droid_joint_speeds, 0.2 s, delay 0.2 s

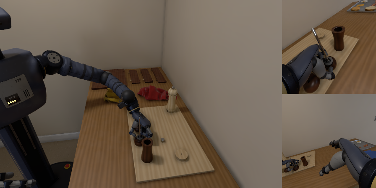R joints 39 60 -18 108 -87 44 -147, 573 -228 1171, 20 81 -56, 93 2 36, 96, tips 15 -12 123, 21 106 124, 4 106 125, -13 107 122, -28 104 102. L joints 40 50 -43 96 53 -53 49, 610 241 897, 5 -41 -91, -99 -11 -1, 28, tips 16 -17 107, 16 -77 107, 7 -43 73, -10 -40 62, -21 -39 57. Torso joints 704. Base. Camera 929 -285 1537, -43 74 -52, 86 50 -1

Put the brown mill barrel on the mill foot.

[0.00, 0.00, 0.00, 0.00, 0.00, 0.00, 0.00, 0.00, 0.000, 0.000, 0.000, 0.000, 0.000, 0.000, 0.000, 0.000, 0.000, 0.000, 0.000, 0.000, 0.000, 0.000, 0.000, 0.16, 0.13, 0.11, 0.09, 0.23, -0.22, -0.06, 0.70, 0.000, 0.000, 0.000, 0.000, 0.000, 0.000, 0.000, 0.000, 0.000, 0.000, 0.000, 0.006, 0.000, 0.000, 0.000, 0.000, 0.000, 0.000, 0.00]
